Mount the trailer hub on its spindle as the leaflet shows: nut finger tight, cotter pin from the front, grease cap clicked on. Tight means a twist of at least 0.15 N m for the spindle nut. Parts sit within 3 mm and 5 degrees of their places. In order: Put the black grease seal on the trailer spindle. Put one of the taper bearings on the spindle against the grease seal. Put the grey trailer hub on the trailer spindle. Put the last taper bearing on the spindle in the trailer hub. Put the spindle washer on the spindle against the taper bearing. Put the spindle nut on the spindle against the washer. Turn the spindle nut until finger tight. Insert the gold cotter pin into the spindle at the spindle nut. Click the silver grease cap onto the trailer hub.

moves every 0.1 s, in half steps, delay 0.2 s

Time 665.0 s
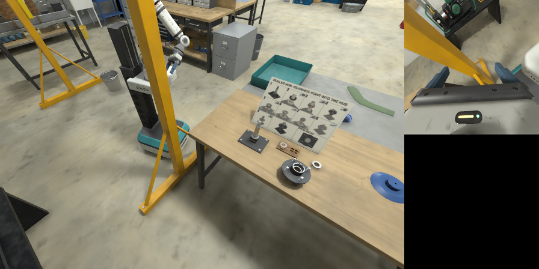C549 R439646513452559435447539575110e404545568

hold
R500496500
R500484500e500484500
R500468500e502466501
R500456500e500456500
R500446500e491456502
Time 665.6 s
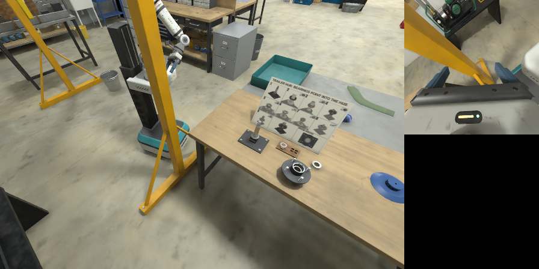C549 R439643513452559435447539575110e404542568

R500446500e491456504
R500454500e498456501
R500458500e500458500
R500460500e502458501
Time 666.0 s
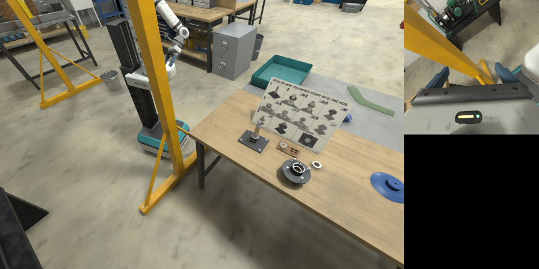C549 R439632513452560435447539575110e403533568

R500458500e500458500
R500458500e500458500
R500460500e502458501
R500468500e509458496
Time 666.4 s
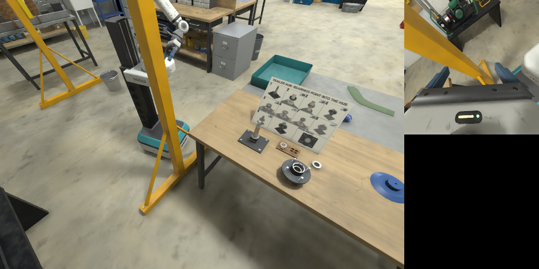C549 R439623513452559435447539575110e403524568

R500482500e514470496
hold
hold
hold
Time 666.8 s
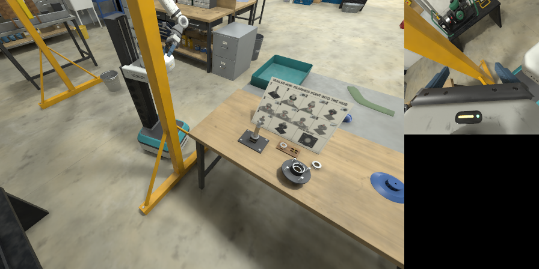C549 R439619513452559435447539575110e405518568

hold
R500498500500502500460
R500498506502508501460
R502500513504518499460
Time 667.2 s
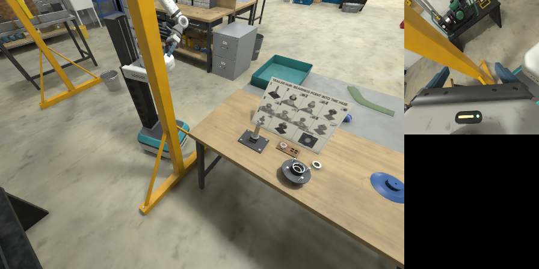C549 R439619513452559436447539575110e404518568

R507500525507534498500
R511498534509546496464
R513498541512550495500
R511498543512552495500
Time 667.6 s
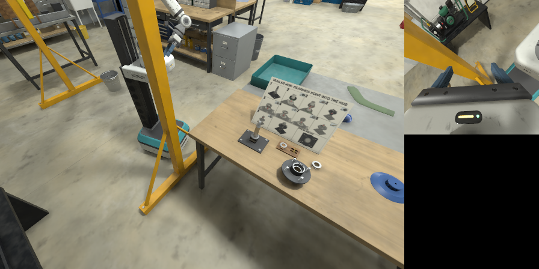C549 R440619518440563450466536587082e410518566

R511498543510554493500
R515500542510554493500
R517498542509554492500
R517498542509554490500
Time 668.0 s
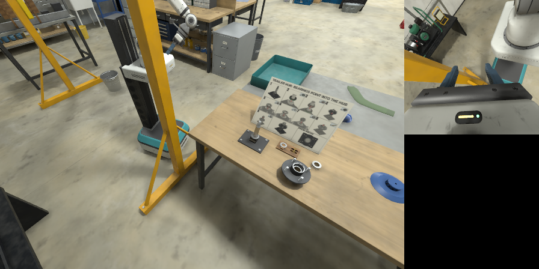C549 R443618527430569481503529596064e416520563

R517498542507554490500
R519498543505554489500
R521498541504554487500
R521498541504554487500
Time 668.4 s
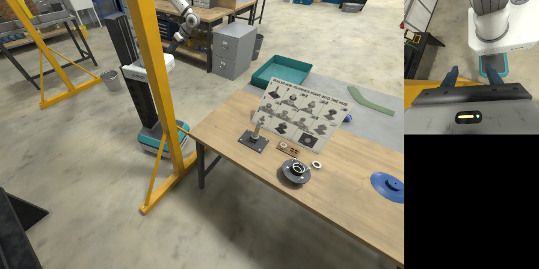C549 R447618536434574512542523588064e417520560

R522498540504554487500
R524498538501554488500
R524498538499554487500
R524498538498554487500
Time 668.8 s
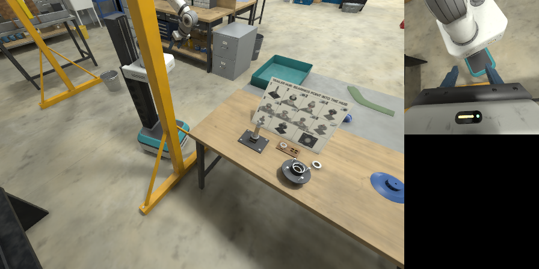C549 R452618544451579536574516565064e413519560

R525496536498556487500
R528496535495556488500
R528496533495556488500
R526496532493554488500
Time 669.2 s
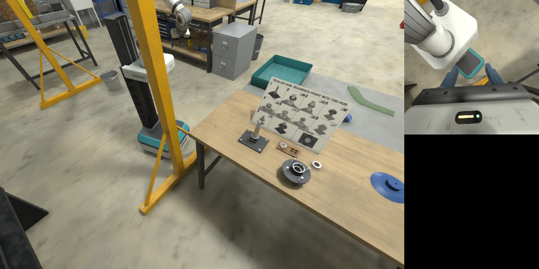C549 R457617552476584549595509530064e405518564

R524496532493554490500
R525498530492552491500
R519498522494542492500
R513498512495528495500
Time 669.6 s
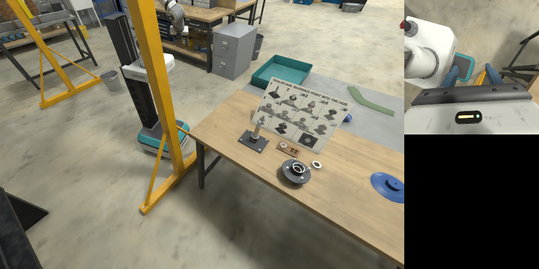C549 R463617559502587549600503490064e394518571

R507498506497514497500
hold
hold
hold
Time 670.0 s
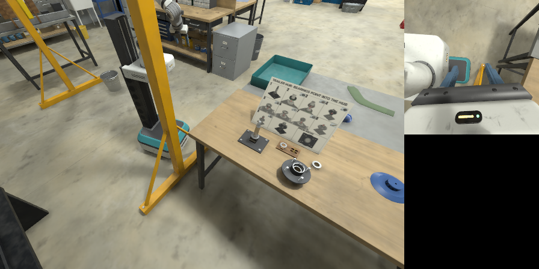C549 R465616561511588546597500477064e389518574

hold
B499500497
B498500491
B498500483
B497500473
R501500498 B495500464
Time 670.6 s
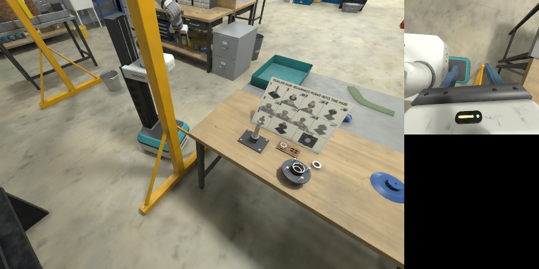C549 R464616561511588546597500477064e389518574

B493500455
B492500446
B491500438
R501500498 B490501430
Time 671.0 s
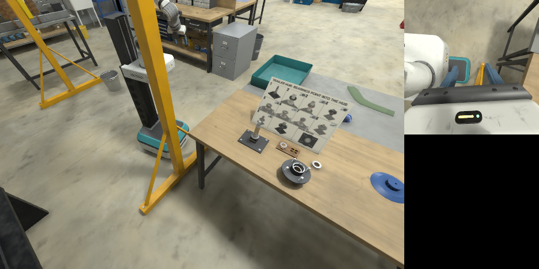C549 R461616556514588545595500470064e386518575

B490501422
B489501414
B488502406
B486503400
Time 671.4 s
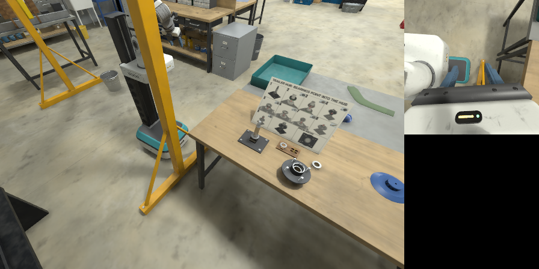C549 R454616547520588542591500457064e383518576

R499500504500502500500 B486501394
B487501390
B485503385
R500500500 B483505382
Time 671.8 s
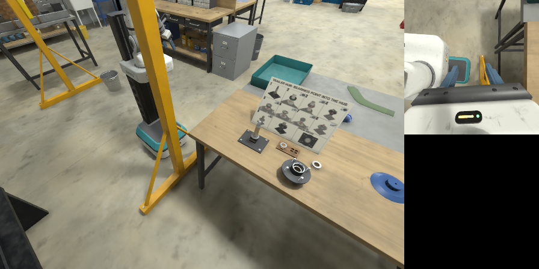C549 R442616536528588537580500440064e378518579

B485502382
B487500382
B484506387
B483507390
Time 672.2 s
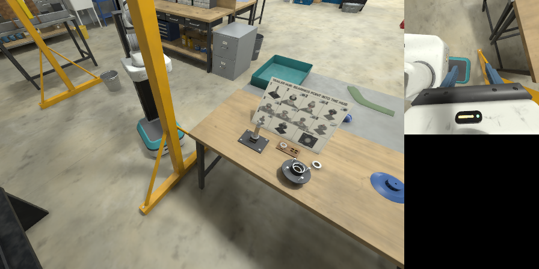C549 R423616524537588528561500421064e372518583

B486501397
B485502390
B481508395
B483504409
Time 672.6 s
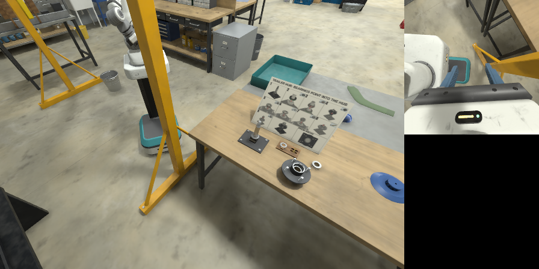C549 R401616517544588518537500407064e369518589

R507498506 B486497415
B486501406
R500500500 B487505409
B490501412
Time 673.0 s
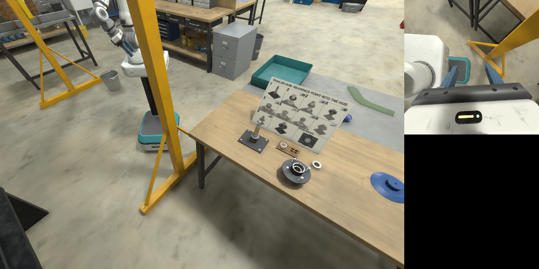C549 R380617519547588507513500401064e368518596

B491500411
B486505418
B487505425
B490499439
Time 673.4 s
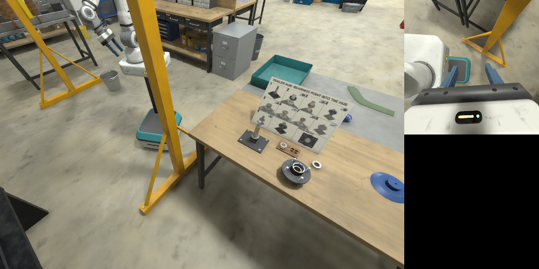C549 R362617522548588496490501400064e368518601

B492500438
B493503444
R518498503499498502500 B495502446
B496500451
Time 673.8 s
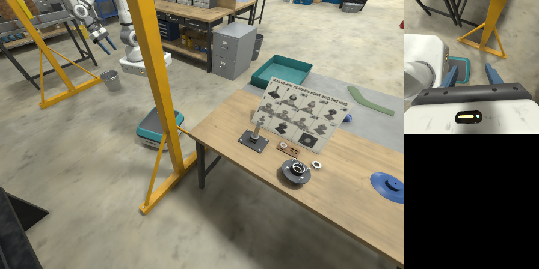C549 R352617530546588488475500403064e369518605

B495502456
B496503463
B497501473
B499501480
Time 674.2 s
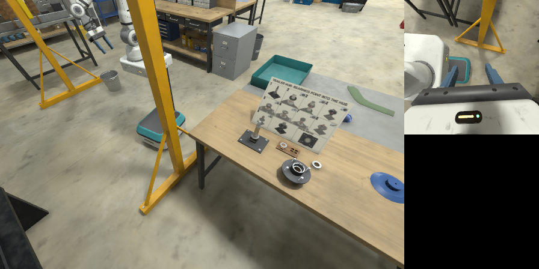C549 R346617534544588484466500406064e369518607

hold
R506498500 B502502491
B506501494
B510501494
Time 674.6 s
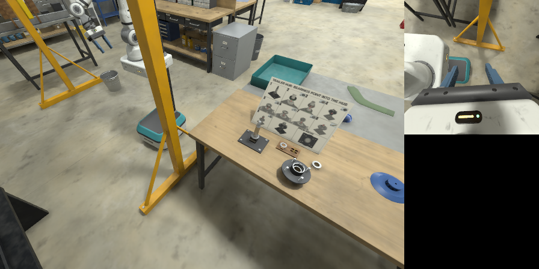C549 R344617535544588482463500407064e369518607

B513501494
B517501494
B521501494
B525501494
